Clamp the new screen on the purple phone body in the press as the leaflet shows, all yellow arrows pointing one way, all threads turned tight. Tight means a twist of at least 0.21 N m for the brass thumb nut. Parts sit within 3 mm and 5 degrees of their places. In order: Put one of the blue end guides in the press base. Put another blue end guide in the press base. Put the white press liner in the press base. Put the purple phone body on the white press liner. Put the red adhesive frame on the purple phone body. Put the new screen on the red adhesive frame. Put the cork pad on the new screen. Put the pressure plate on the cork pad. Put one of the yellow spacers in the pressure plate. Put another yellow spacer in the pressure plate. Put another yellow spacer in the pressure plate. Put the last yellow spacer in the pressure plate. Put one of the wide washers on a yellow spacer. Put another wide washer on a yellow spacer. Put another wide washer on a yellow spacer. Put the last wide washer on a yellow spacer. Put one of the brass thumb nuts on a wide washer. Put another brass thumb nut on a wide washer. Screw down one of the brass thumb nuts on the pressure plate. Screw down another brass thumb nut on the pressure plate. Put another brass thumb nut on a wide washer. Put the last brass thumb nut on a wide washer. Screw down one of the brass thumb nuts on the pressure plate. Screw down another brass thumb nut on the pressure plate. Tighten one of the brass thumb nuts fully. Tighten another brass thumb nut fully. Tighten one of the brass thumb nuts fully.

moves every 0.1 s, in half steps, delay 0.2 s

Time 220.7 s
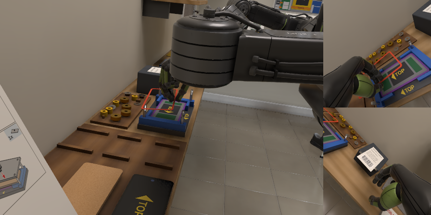C520 R538551517500600499400500494030t515524625i524569626m506569626r490540566l479539559e633517542 L514559432499600500598501481002t515463625i524445626m507447626r490460565l479461558e516515352

L502550524e502512527
L492534509
L497512500
hold
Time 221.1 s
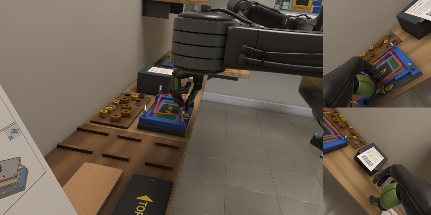C520 R538551517500600499400500494030t515524625i524569626m506569626r490540566l479539559e632518542 L519567441498600499598501480002t515463625i524445626m507447626r490460565l479461558e516514365

hold
L500500500499508501500
L500502500497516503500
L501508499
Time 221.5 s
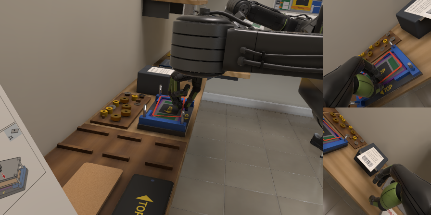C520 R538551517500600499400500494030t515524625i524569626m506569626r490540566l479539559e632518542 L519567441498600499598501480002t515463625i524445626m507447626r490460565l479461558e516515365

L501512499500506503500
L501510499500502500500
hold
hold
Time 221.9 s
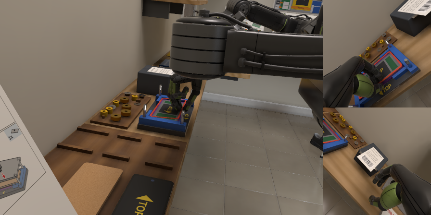C520 R538551517500600499400500494030t515524625i524569626m506569626r490540566l479539559e632518542 L519570441497600498596503472002t515463625i524445626m507447626r490460565l479461558e516516364

Lt500499500m500501499
hold
Lt500501500i500499500m500499500
Lt500503500i500496500m500496501
